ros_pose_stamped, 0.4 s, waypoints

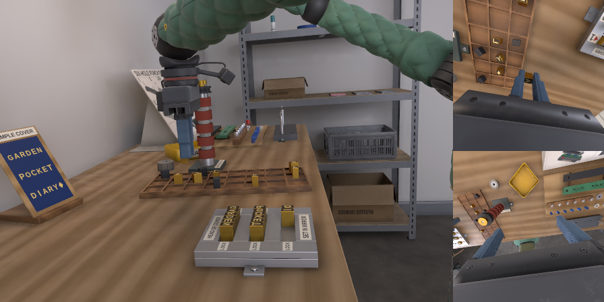R 766 -232 330, 0 0 -100, 0 -100 0, 110. L 763 160 96, 1 0 -100, 0 100 0, 17. Camera 610 861 234, 11 -97 -20, -99 -10 -7
right_pose: {position: {x: 0.7658, y: -0.2323, z: 0.3296}, orientation: {x: 1.000, y: 0.000, z: -0.001, w: 0.000}}
right_gripper: {position: 0.1100}
left_pose: {position: {x: 0.7632, y: 0.1602, z: 0.0961}, orientation: {x: -0.002, y: 1.000, z: -0.001, w: 0.005}}
left_gripper: {position: 0.0169}

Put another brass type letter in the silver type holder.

right_pose: {position: {x: 0.7662, y: -0.2314, z: 0.3295}, orientation: {x: 1.000, y: 0.000, z: 0.000, w: 0.001}}
left_pose: {position: {x: 0.6922, y: 0.2422, z: 0.0981}, orientation: {x: 0.292, y: 0.957, z: 0.002, w: 0.000}}
left_gripper: {position: 0.0000}
